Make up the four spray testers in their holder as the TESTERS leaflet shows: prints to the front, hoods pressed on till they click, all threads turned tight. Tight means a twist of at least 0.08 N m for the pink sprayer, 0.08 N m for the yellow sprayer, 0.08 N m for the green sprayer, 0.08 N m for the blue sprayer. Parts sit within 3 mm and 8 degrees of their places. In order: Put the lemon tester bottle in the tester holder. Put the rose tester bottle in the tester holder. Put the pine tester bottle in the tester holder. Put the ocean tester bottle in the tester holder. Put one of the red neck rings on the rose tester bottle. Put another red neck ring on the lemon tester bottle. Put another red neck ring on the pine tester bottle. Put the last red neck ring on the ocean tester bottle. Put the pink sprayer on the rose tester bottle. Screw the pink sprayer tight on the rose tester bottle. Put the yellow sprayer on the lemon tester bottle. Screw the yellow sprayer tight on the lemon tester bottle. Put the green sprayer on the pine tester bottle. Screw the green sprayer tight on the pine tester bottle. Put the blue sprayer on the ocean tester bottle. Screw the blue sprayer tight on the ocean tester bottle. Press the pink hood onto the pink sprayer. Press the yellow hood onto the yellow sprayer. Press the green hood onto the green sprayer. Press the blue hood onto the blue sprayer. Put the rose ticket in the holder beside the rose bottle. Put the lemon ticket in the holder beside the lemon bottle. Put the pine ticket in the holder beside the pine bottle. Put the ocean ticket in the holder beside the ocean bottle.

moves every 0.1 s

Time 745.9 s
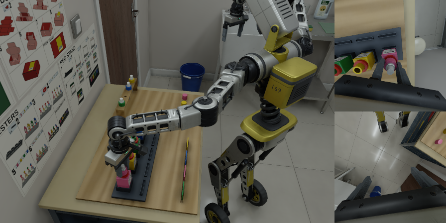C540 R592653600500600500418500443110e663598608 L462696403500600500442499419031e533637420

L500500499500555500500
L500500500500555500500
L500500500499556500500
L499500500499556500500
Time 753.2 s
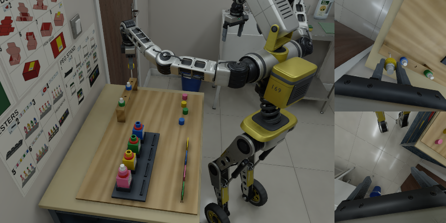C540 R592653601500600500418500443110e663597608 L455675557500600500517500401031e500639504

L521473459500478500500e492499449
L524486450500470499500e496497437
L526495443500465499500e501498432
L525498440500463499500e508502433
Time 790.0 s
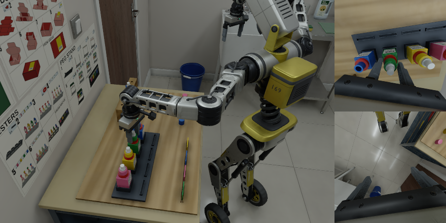C540 R592653600500600500418500443110e663597608 L468695445500600500462500407041e535635419

L500500500500441500500
L500500501500441500500
L500500500500442500500e500500500
L500500500500442500500
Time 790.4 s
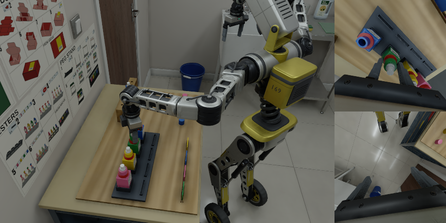C540 R592653600500600500418500443110e663598608 L468695445500600500547500412041e535635419

L500500500500441500500
L499500500500441500500
L499500500500442501500e500499500
L500500500500442501500
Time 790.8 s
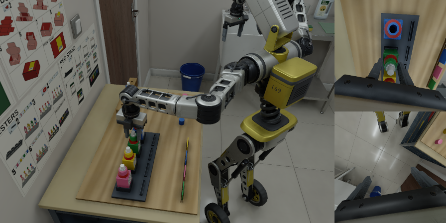C540 R592653600500600500418500443110e663598608 L467695445499600499598500480041e535634419

L500500500500441500500
L500500500500441500500e500500500
L500500500500444500500
L500500500500456500500
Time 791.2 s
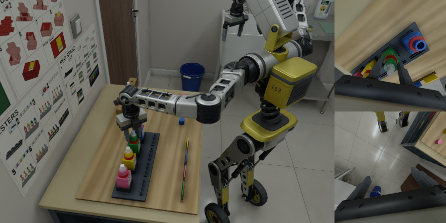C540 R592653600500600500418500443110e663597608 L467695445500600499580500560041e534633419

L500500500500469500485
L500500500500484500500
hold
hold
L500500500500500500493
L500500500500500500504
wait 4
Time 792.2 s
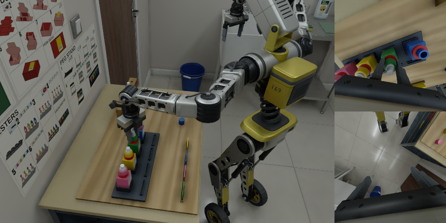C540 R592653600500600500418500443110e663598608 L467695445500600499566500575031e534632420

L500500500500513500500
L500500500500529500500
L500500500500543500500e501504499
L500500500500553500500
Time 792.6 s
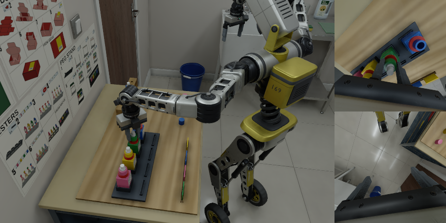C540 R592653600500600500418500443110e663597608 L468695445500600499589500545031e534633419

L500500501500557500500
L500500500500558500500
L500500500500559500500e501505499
L500501500501559500500
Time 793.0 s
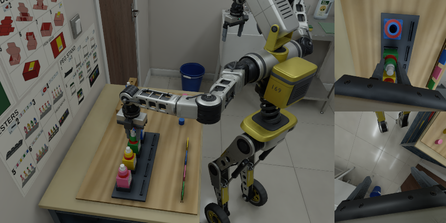C540 R592653600500600500418500443110e663598608 L468696445500600499592500460031e535634419

L500501500500559500500
L500500500500559500500
L500500500500558500500
L500501500500558500500e502503499
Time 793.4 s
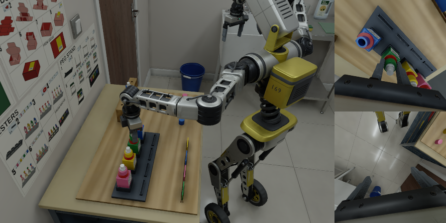C540 R592653600500600500418500443110e663598608 L468696445499600500528500404031e535634419

L500500500500559500500
L500500500500559500500
L500500500500559500500e499503500
L500500500500559500500
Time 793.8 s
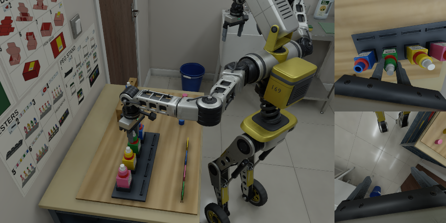C540 R591653600500600500418500443110e663598608 L468696445500600501443500417031e535636419

L500500500500558500500
L500500500500558500500
L500500500500559500500e500503500
L499500500500559500500
